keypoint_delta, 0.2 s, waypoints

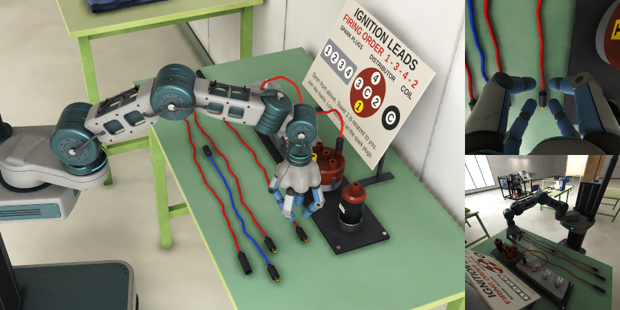R 158 1143 1119, 1 100 -2, 91 -1 -40, 36, tips 0 -28 158, 27 0 157, 0 27 158, -28 0 158. Base. Camera 1204, 0 65 76, 100 0 0

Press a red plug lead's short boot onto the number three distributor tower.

R500515500504500498496500502t500500499i500500501r500500500 B500500500
